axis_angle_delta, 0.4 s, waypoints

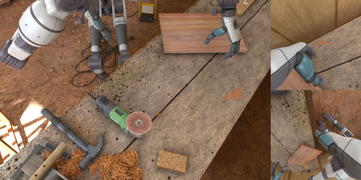R 495 88 288, -18 96 -20, -38 -25 -89, 35, tips 72 128 92, 38 177 119, 6 189 126. L 551 541 141, -14 -26 -95, -64 -72 29, 92, tips 21 -2 153, 30 -114 155, 6 -114 154. Camera 1290 72 865, -58 6 -81, 9 100 1

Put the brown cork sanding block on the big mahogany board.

right position: 1.7 -1.4 0.4; rotation: -0.94 0.08 0.32 1.6; gripper: 3.5; thumb: 0.1 0.0 0.0; index: 0.0 0.0 0.1; middle: 0.0 0.0 0.0
left position: 8.9 -5.4 0.2; rotation: 0.12 -0.25 -0.96 12.6; gripper: 9.2; thumb: 0.0 0.1 0.0; index: 0.0 0.0 0.0; middle: 0.0 0.0 0.0
